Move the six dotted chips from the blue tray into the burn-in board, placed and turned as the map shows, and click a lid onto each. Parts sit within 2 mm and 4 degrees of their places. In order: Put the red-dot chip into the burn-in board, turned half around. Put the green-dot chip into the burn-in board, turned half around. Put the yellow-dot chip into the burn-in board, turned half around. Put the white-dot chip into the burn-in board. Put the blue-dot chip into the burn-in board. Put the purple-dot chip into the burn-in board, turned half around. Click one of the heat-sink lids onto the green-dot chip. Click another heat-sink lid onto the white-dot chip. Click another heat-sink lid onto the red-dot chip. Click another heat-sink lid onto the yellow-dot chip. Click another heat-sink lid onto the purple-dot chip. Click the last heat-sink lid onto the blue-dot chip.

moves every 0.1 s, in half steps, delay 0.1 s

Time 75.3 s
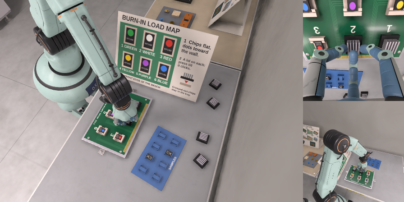C562 R465686329501600502580498560020t500477648i519512648m508496631e428558372

Rt500497499
Rt500496499i503501499
Rt500496500
Rt500495500i503501499
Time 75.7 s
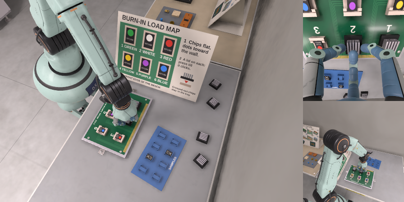C562 R465685329501600502580498560025t500473647i523513647m508496631e428558372

Rt500494500i503502500
Ri503502500
Ri503502500
Ri503502500
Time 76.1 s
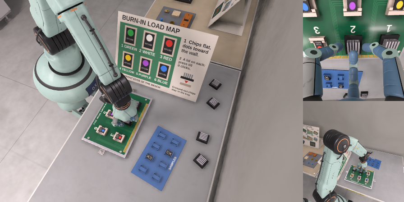C562 R465685329501600502580498560031t500467647i526515647m508496631e428558372

Ri503502500
Ri502501500
hold
R500498500
R502484500
R509472496500502498500
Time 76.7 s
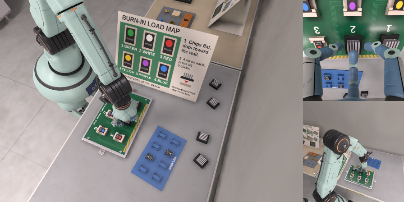C562 R465685329501600502580498560035t500466647i529517647m508496631e428558372

R539472480499506496500
R569478461498510492500
R588490451496514491500
R593500448494514491500
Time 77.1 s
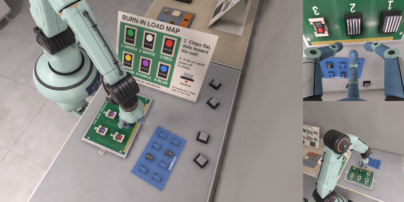C562 R476679323505600501583495555035t500466647i529517647m508496631e429558372

R596506449494514491500
R599508446494514491500
R597508447494514489500
R597508449494514489500
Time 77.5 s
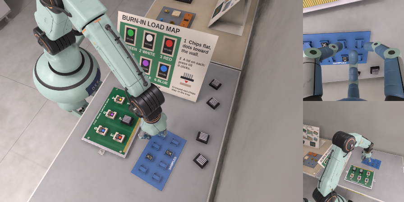C562 R494680312510599496588493547035t500466647i529517647m508496631e439567364

R597508449494514489500
R597508447492514490500
R599508446492516490500
R596510449492514490500
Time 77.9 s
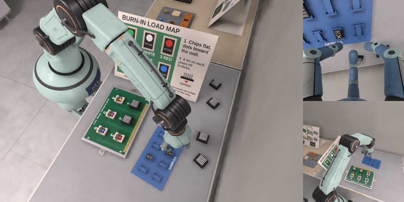C562 R518682299516598490592489537035t500466647i529517647m508496631e449579357

R586508453492512491500
R575506460492512493500
R553506470494508493500
R533504483497504495500
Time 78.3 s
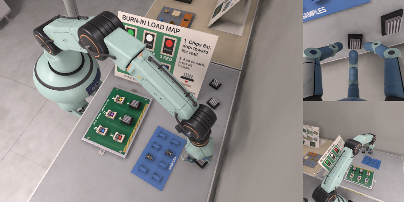C562 R536683289519597484595486528035t500466647i529517647m508496631e458595352

R515500493
hold
hold
hold
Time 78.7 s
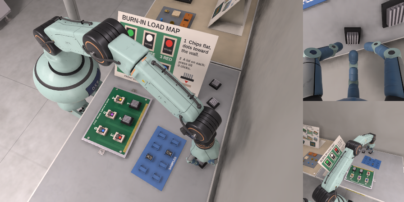C562 R539683288521596482595485527035t500466647i529517647m508496631e460600350

R500518498
R501534496
R502534498
R500524498
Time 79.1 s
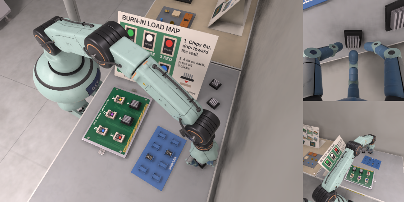C562 R539688287521596482595485527035t500466647i529517647m508496631e461602350

R498514500
R500508500
hold
hold
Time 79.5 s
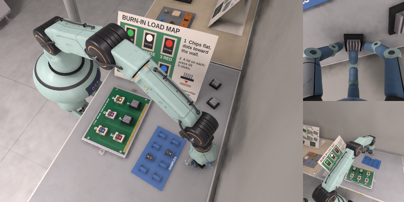C562 R539691287521596482595485528035t500466647i529517647m508496631e461603349

hold
Rt500504501i497498501
Rt500503501
Rt500504501
Rt500505500i496498500
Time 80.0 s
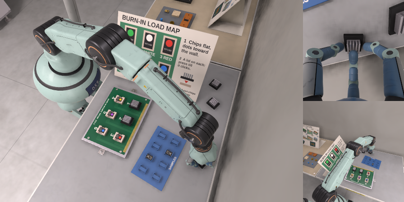C562 R539691287521596482595485528031t500469648i527516648m508496631e461603349

Rt500506500i496498500
Rt500506499i496498499
Rt500506499i496498499
Ri496497499
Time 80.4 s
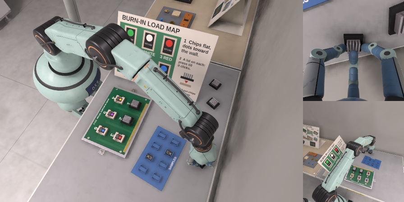C562 R539691287521596482595485528024t500476647i523513647m508496631e461603349

Ri496498500
Ri496498500
Rt500502500
Rt500504499i495497499
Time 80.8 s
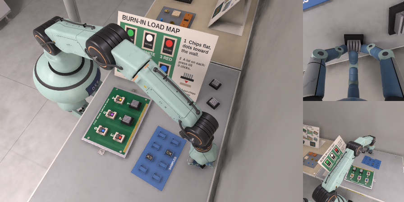C562 R539691287521596482595485528020t500478647i520512647m508496631e461603349

R500498500i495495498
R498484500t500505498
R492470502i497494498
R461460510498496500500i498493498
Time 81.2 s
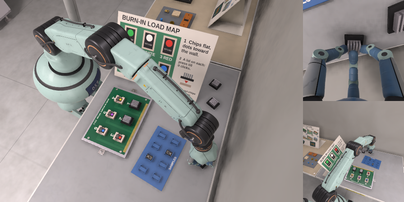C562 R538688287521596482595485528019t500479647i519512648m508496631e461602350

R426460520500490500500
R401468527500486500500
R392482529500484502500
R390490529500484502500
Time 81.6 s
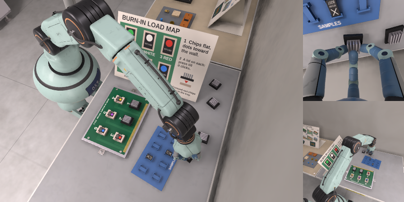C562 R525682291523596483593484534019t500479647i520511648m508496631e452585354

R392494529502486502500
R390494529502486502500
R390494529500484502500
R390494529500484502500
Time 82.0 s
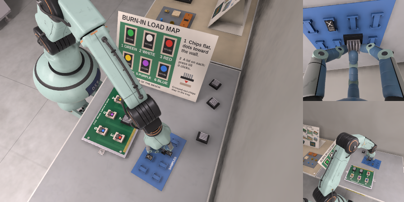C562 R501680298524596486588484544019t500479647i521511648m508496631e439570360

R392496529502484502500
R392496529502484502500
R393494527501486504500
R403494525501488504500
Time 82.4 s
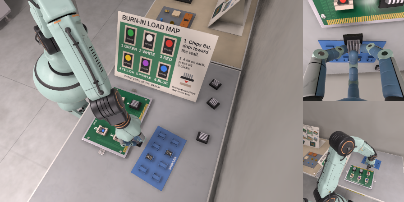C562 R474679306526596489582484556019t500479647i521511648m508496631e427560366

R417496522502488502500
R440498517502490502500
R465500509
R486500503500498502500
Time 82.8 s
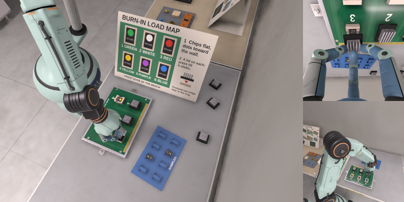C562 R458678311526596491577485562019t500479647i521511648m508496631e419555370

R496500501
hold
hold
R502512498504504499500
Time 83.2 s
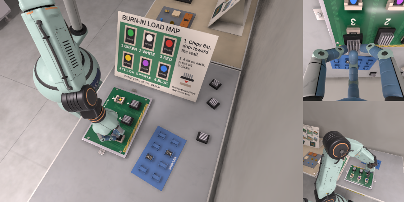C562 R457678311526596491577485562019t500479647i521511648m508496631e418554371

R501524496507506496500
R501528496505506497500
R500524498503504497500
R500520502502502500500
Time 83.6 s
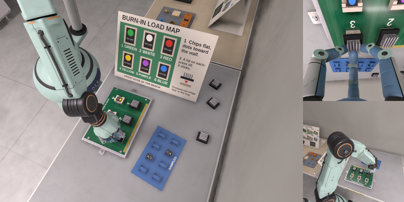C562 R457683310527596494579481559019t500479647i521511648m508496631e420556367

R500514502
R500512500
R498514500
R500516500t500499500i497499499
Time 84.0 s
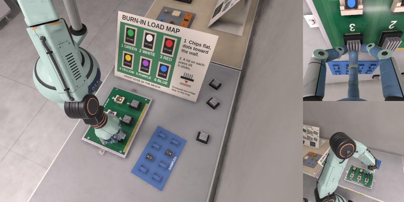C562 R457686310527596494579481558019t500480646i520511648m508496631e421558365

R500518502i496499499
Rt500499501
Ri497498499
R502510502
R503502503
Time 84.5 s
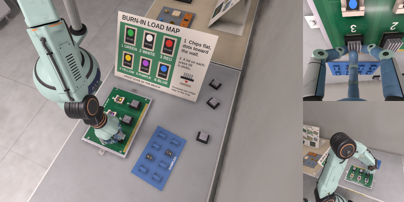C562 R457686310527596494579481558018t500481645i520513647m508496631e421558364

R503496503
R500494502
R500494500t500501500i498499499
Rt500503499
